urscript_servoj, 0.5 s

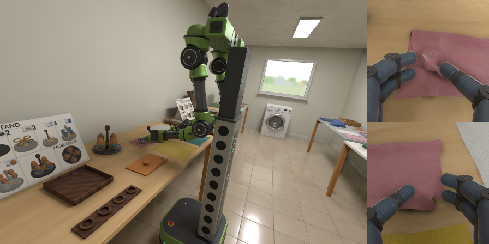R joints -28 -28 101 48 -15 62, 425 -88 859, 81 -8 -57, -10 -99 0, 33, tips 0 -26 145, 12 24 147, -12 24 147. L joints -1 -22 95 75 -47 19, 476 122 861, 86 -10 -51, -11 -99 2, 29, tips 0 24 145, 12 -22 146, -12 -23 146. Torso joints 728. Base. Camera -323 1123 1381, 41 -87 -26, -89 -45 11
servoj([-0.4843, -0.4872, 1.7697, 0.8393, -0.2557, 1.0817]) # right
rq_move(189) # right
set_thumb([0.000, -0.026, 0.145]) # right
set_index([0.012, 0.024, 0.147]) # right
set_middle([-0.012, 0.024, 0.147]) # right
servoj([-0.0261, -0.3809, 1.6614, 1.3072, -0.8121, 0.3344]) # left
rq_move(196) # left
set_thumb([0.000, 0.024, 0.145]) # left
set_index([0.012, -0.022, 0.146]) # left
set_middle([-0.012, -0.023, 0.146]) # left
set_torso([0.728])
set_base([0.000, 0.000, 0.0000])

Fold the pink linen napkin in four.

servoj([-0.3847, -0.4229, 1.9146, 0.5481, -0.6713, 1.5442]) # right
rq_move(177) # right
set_thumb([0.000, -0.027, 0.145]) # right
set_index([0.012, 0.026, 0.147]) # right
set_middle([-0.012, 0.028, 0.147]) # right
servoj([-0.0443, -0.2853, 1.8113, 0.8799, -1.0675, 0.9995]) # left
rq_move(195) # left
